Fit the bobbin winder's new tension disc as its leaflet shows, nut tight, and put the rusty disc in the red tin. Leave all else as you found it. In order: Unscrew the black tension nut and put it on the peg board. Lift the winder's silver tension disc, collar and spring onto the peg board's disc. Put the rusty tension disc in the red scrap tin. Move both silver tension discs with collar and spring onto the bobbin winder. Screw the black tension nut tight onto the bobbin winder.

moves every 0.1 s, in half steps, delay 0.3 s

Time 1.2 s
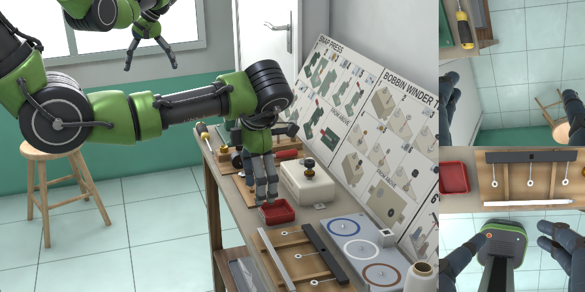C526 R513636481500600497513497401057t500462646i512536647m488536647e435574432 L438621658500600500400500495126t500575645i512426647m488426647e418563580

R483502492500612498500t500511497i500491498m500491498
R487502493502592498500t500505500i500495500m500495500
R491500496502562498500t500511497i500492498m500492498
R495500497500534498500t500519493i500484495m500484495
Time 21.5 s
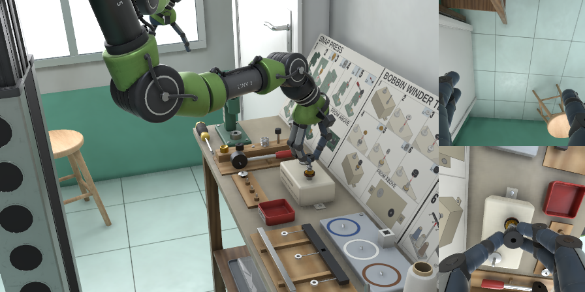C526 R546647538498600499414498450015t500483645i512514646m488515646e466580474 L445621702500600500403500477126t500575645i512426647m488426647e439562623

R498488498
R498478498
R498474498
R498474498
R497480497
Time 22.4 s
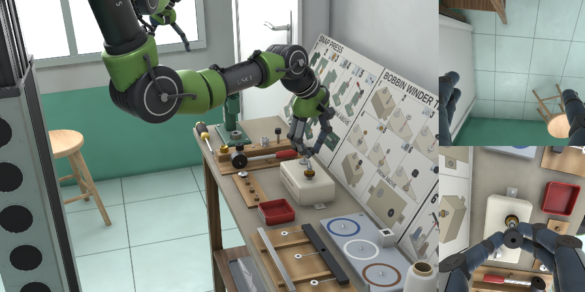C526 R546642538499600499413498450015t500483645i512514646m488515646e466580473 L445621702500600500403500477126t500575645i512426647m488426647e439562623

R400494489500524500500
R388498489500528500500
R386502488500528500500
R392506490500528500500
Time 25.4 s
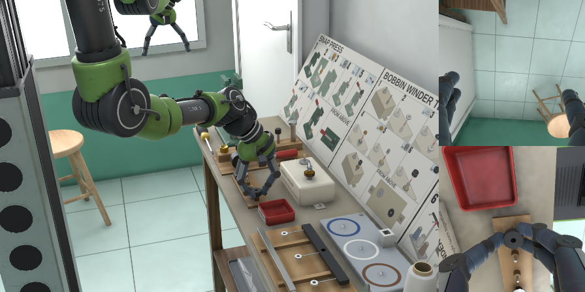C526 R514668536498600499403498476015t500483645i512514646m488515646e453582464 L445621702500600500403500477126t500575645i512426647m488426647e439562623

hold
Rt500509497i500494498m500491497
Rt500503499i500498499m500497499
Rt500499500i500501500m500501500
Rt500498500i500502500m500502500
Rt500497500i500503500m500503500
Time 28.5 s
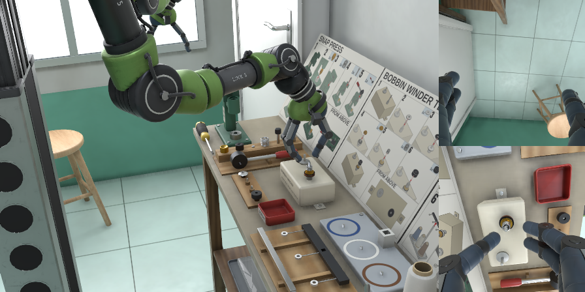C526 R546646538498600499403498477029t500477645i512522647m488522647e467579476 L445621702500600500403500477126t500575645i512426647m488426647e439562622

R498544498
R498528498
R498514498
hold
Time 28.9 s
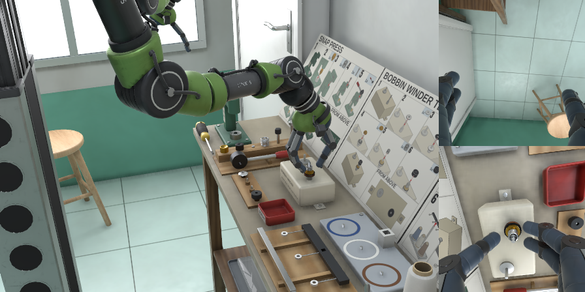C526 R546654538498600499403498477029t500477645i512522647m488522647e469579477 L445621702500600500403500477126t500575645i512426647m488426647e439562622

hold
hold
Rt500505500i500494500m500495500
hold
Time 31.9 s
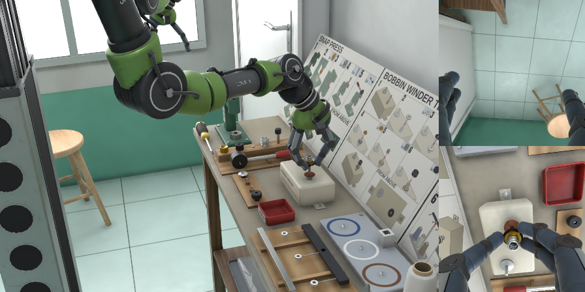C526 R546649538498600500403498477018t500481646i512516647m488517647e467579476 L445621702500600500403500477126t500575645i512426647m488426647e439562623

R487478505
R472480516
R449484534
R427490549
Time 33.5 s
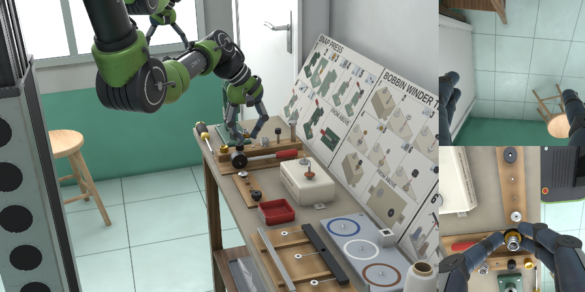C526 R508644566498600499403498477018t500481646i512516647m488517647e459579482 L445621702500600500403500477126t500575645i512426647m488426647e439562622

R498562498
R498552498
R498532498
R498516498
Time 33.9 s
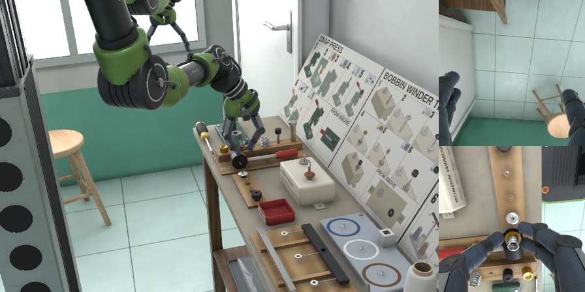C526 R507655566498600499403498477018t500481646i512516647m488517647e459578484 L445621702500600500403500477126t500575645i512426647m488426647e439562622

hold
hold
hold
R498504498
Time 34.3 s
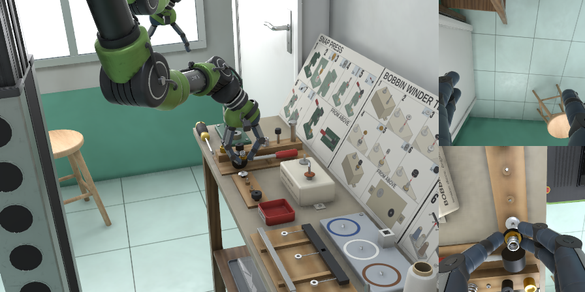C526 R507659566498600499403498477018t500481646i512516647m488517647e460578485 L445621702500600500403500477126t500575645i512426647m488426647e439562622

R497510497
R497520497
R497528497
R498532498
R498530498
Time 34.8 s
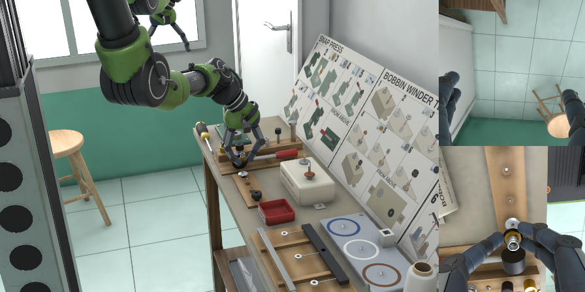C526 R507661566498600500403498477018t500481646i512516647m488517647e460578486 L445621702500600500403500477126t500575645i512426647m488426647e439562622

R498524498
R498518498
R498512500
R498508498
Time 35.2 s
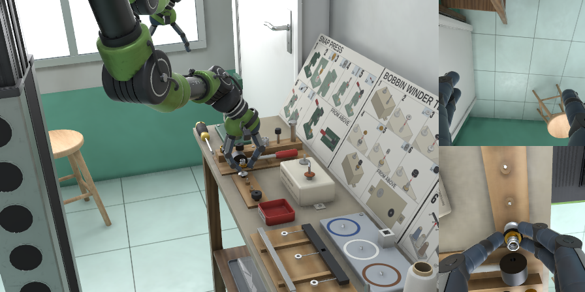C526 R507666566498600499403498477018t500481646i512516647m488517647e461577488 L445621702500600500403500477126t500575645i512426647m488426647e439562622

R498504498
R498502498
R498502498
hold
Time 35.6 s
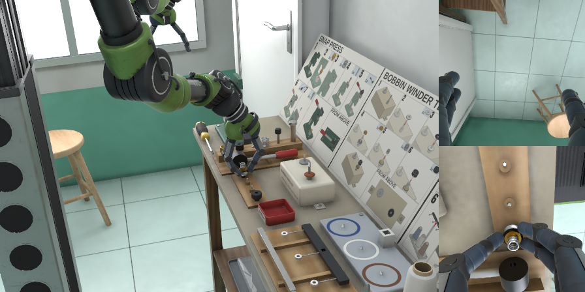C526 R507668566498600500403498477018t500481646i512516647m488517647e461577488 L445621702500600500403500477126t500575645i512426647m488426647e439562622

hold
R498500498
hold
hold
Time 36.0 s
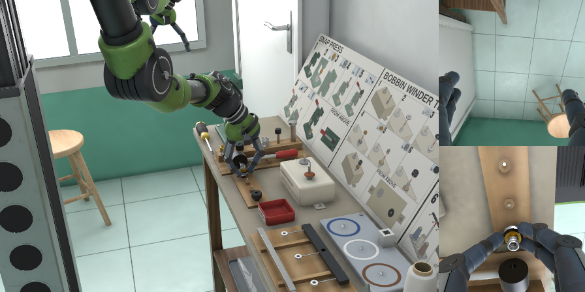C526 R507668566498600499403498477018t500481646i512516647m488517647e461577489 L445621702500600500403500477126t500575645i512426647m488426647e439562622

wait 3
R498500498
R498502498
R500504498
R500504498
hold
R498502498
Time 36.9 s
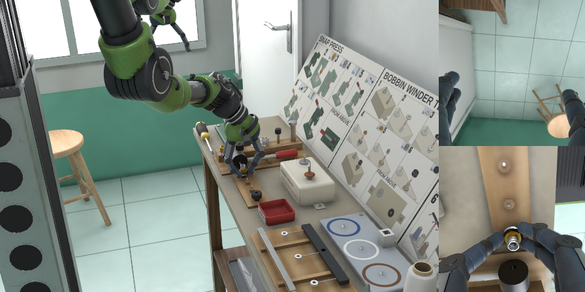C526 R507669566498600500403498477018t500481646i512516647m488517647e461577489 L445621702500600500403500477126t500575645i512426647m488426647e439562622

hold
hold
hold
Rt500501500i500499500m500499500
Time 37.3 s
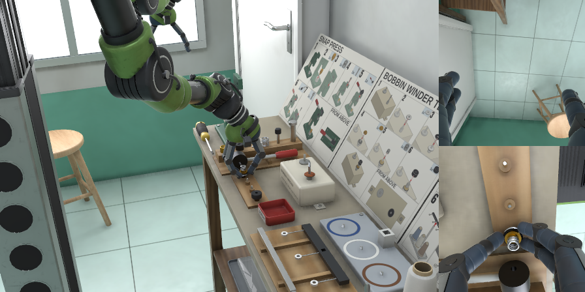C526 R507669566498600500403498477018t500481645i512516647m488517647e461577489 L445621702500600500403500477126t500575645i512426647m488426647e439562622

Rt500501500i500500501m500501500
Rt500498500i500502500m500502500
Rt500497500i500503500m500503500
Rt500495500i500504499m500504500
R498498498i500506500m500504500
Rt500498500
Ri500503500
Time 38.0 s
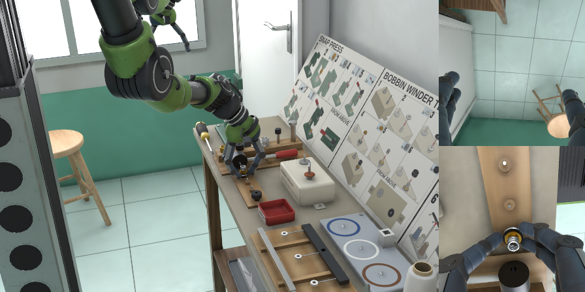C526 R507669566498600500403498477024t500478646i512518647m488520647e461577489 L445621702500600500403500477126t500575645i512426647m488426647e439562622

R498494498
R498486498
R498474498
R498462498
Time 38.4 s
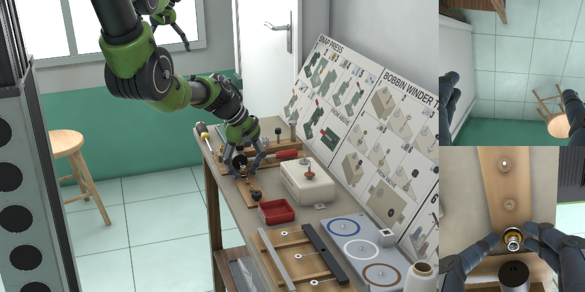C526 R507669566498600500403498477029t500476646i512523647m488523647e461577489 L445621702500600500403500477126t500575645i512426647m488426647e439562622

R498454498
R498448498
R501442496
R506432493
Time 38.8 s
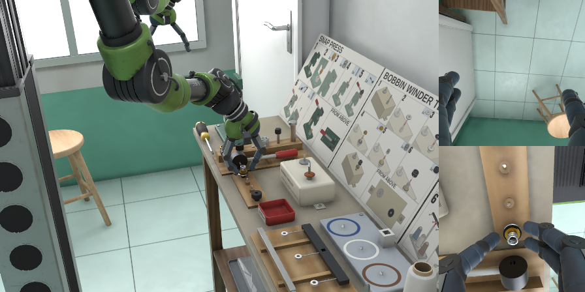C526 R507664566498600500403498477030t500476646i512523647m488523647e460578487 L445621702500600500403500477126t500575645i512426647m488426647e439562622

R525428481
R547430464
R574444445
R594458431
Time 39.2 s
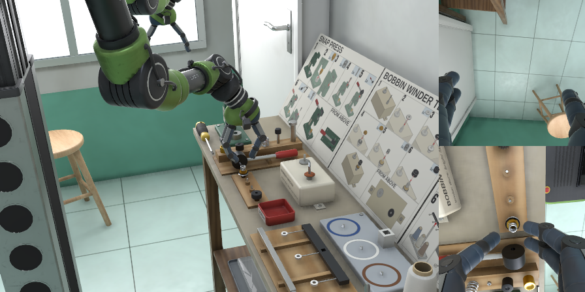C526 R507656566498600500403498477030t500476646i512523647m488523647e459578484 L445621702500600500403500477126t500575645i512426647m488426647e439562622

R606472422
R611478417
R611480419
R608482420
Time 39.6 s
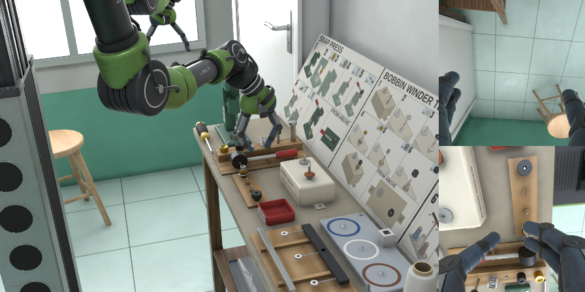C526 R521647556498600500403498477030t500476646i512523647m488523647e461580478 L445621702500600500403500477126t500575645i512426647m488426647e439562622

R596488428
R581498441
R557516456
R533534473
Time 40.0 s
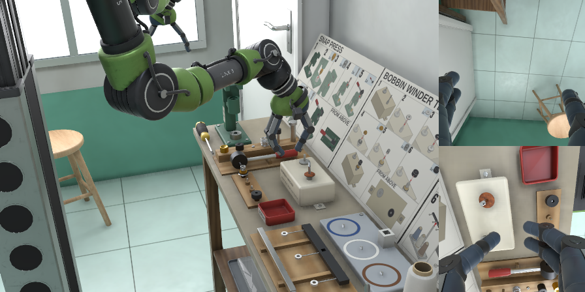C526 R537644545498600500403498477030t500476646i512523647m488523647e463580476 L445621702500600500403500477126t500575645i512426647m488426647e439562622

R513546487
R501554494
R498554498
R498550498
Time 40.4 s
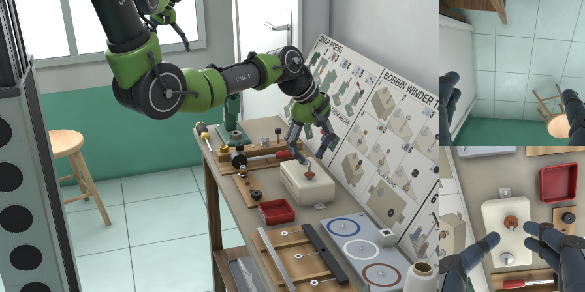C526 R546648538498600500403498477030t500476646i512523647m488523647e468579476 L445621702500600500403500477126t500575645i512426647m488426647e439562623

R498538498
R498522498
hold
hold
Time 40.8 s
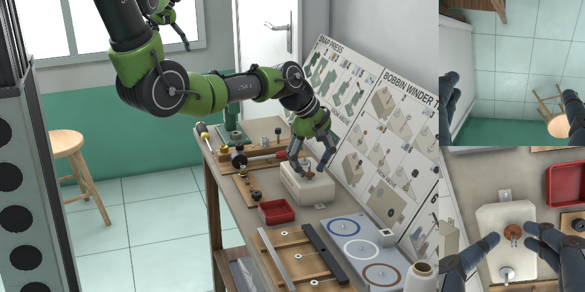C526 R547657538498600499403498477030t500476646i512523647m488523647e469578477 L445621702500600500403500477126t500575645i512426647m488426647e439562623

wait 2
Rt500506500i500494500m500494500
hold
Rt500506500i500494500
Rt500506500i500494500m500494500
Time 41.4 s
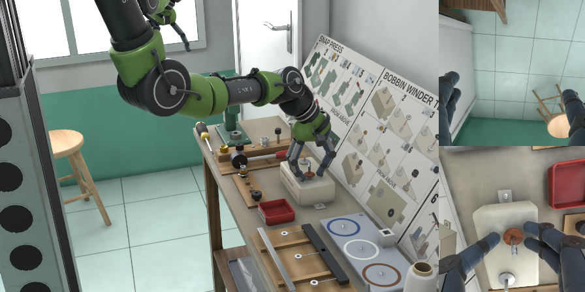C526 R546658538498600500403498477029t500476646i512523647m488523647e469578477 L445621702500600500403500477126t500575645i512426647m488426647e439562622

Rt500501500i500494500m500499500
Rt500502499i500498499m500498499
Rt500504498i500498498m500497498
hold
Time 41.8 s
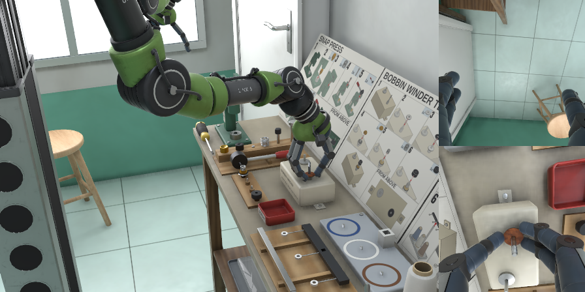C526 R547658538498600500403498477018t500482646i512517647m488518647e469578477 L445621702500600500403500477126t500575645i512426647m488426647e439562622

R498496498t500504499i500498499
R498490498
R498480498
R498472498
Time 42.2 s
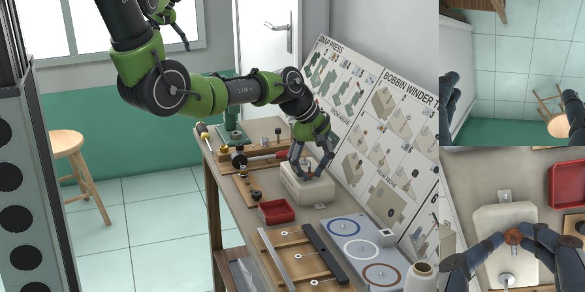C526 R546658538498600500403498477018t500482646i512517647m488517647e469578477 L445621702500600500403500477126t500575645i512426647m488426647e439562623

R498462498
R498454498
R498448498
R498444498
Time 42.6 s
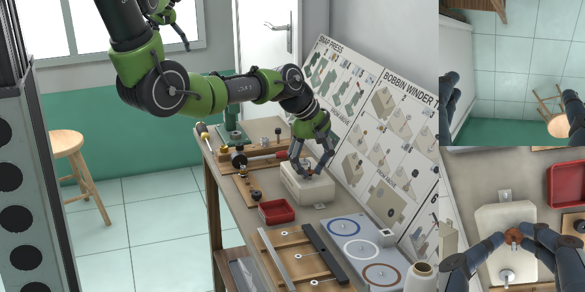C526 R546655538498600500403498477018t500482646i512517647m488517647e468579477 L445621702500600500403500477126t500575645i512426647m488426647e439562623

R498452498
R498464500
R493478494
R483486486
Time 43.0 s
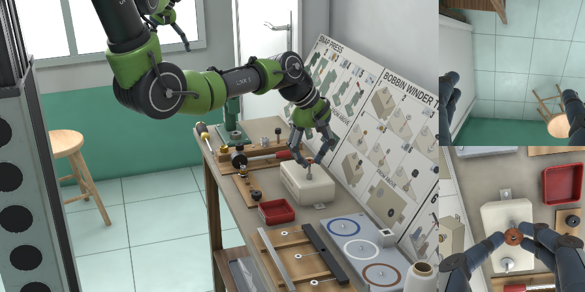C526 R546647538498600500403498477018t500482646i512517647m488517646e467579475 L445621702500600500403500477126t500575645i512426647m488426647e439562622

R466494470
R447504453
R428516438
R413526425
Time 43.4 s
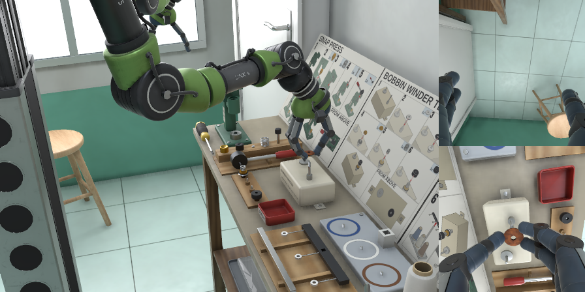C526 R545643537498600499403498477018t500482646i512517647m488517646e465580474 L445621702500600500403500477126t500575645i512426647m488426647e439562623

R411542424
R419560430
R438574447
R462580467
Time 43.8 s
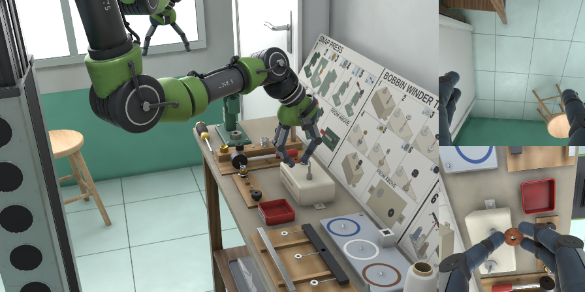C526 R534646527498600500403498477018t500482646i512517647m488517646e453582463 L445621702500600500403500477126t500575645i512426647m488426647e439562622

R481574483
R491564494
R497546497
hold
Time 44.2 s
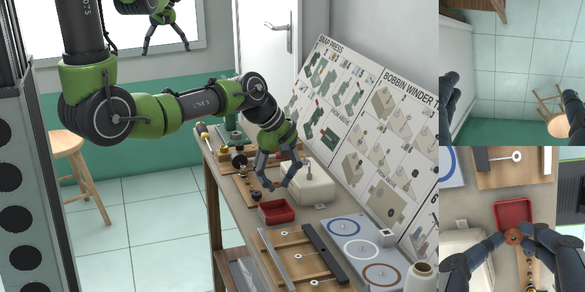C526 R525657520498600500403498477018t500482646i512517647m488517646e448582457 L445621702500600500403500477126t500575645i512426647m488426647e439562623

hold
hold
hold
hold
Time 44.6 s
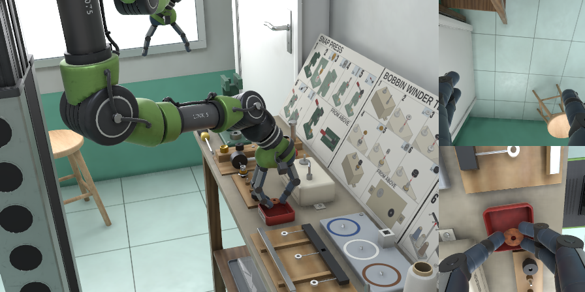C526 R524665519498600499403498477018t500482646i512517647m488517646e448582458 L445621702500600500403500477126t500575645i512426647m488426647e439562623

hold
hold
R500500498
hold
hold
R500498500
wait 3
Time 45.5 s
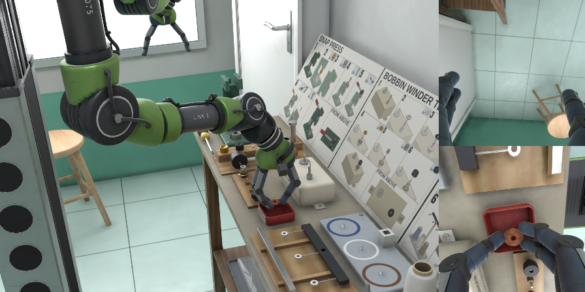C526 R524665519498600500403498477018t500482646i512517647m488517646e449582458 L445621702500600500403500477126t500575645i512426647m488426647e439562623

R498500498m500498500
R500502498
R500510498
R500516498
R498522498
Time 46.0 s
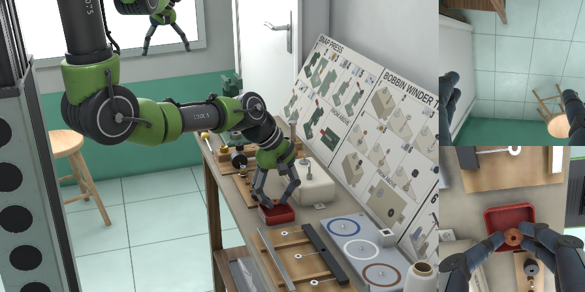C526 R524665519498600500403498477018t500482646i512517647m488518647e449582459 L445621702500600500403500477126t500575645i512426647m488426647e439562623

R498522498
hold
hold
hold
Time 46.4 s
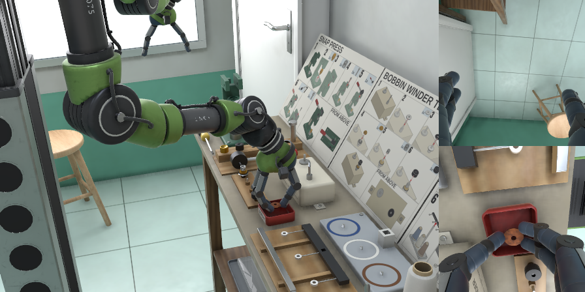C526 R525668519498600499403498477018t500483646i512517647m488518647e450582459 L445621702500600500403500477126t500575645i512426647m488426647e439562623

hold
Rt500502500i500499500m500499500
R498500498t500499500i500499500m500499500
Rt500498500i500502500m500502500
Rt500497500i500503500m500503500
Rt500496500i500504500m500505500
Rm500503500
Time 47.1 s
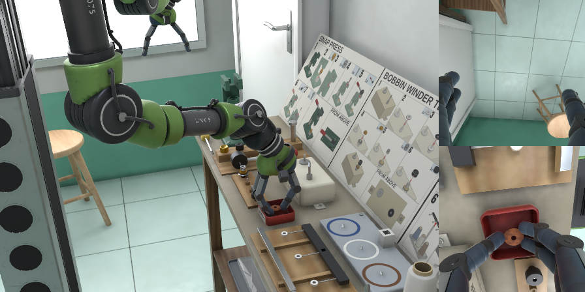C526 R525669519498600500403498477019t500482646i512517647m488518647e450582460 L445621702500600500403500477126t500575645i512426647m488426647e439562623

Rt500497500
Rt500497500i500503500m500502500
Rt500497500
Rt500496500i500503500m500503500
